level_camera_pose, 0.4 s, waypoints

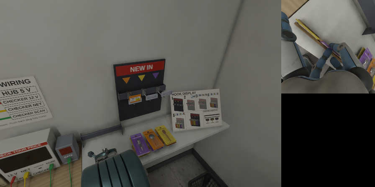R -175 678 392, -22 84 50, 92 0 40, 128, tips 0 -126 136, 16 0 161, 0 21 125, 4 0 146. Base. Camera 728, 0 50 87, 100 0 0
R456669348478584550592500540128t500500500i500500500m500500500r500500500 B500500500

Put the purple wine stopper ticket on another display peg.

R456662348478584550592500540128t500501500i491500496r503500498
